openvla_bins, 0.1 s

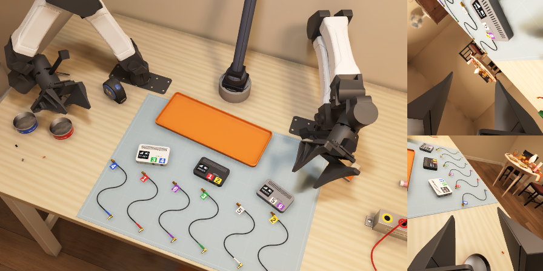R -343 -76 1189, 54 83 -16, -58 22 -78, 75. L 257 102 1102, -54 82 -17, 76 56 33, 75. Camera 1070, 1 -57 -82

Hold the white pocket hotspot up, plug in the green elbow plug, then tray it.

134 130 127 121 105 123 255 121 130 126 140 124 128 255
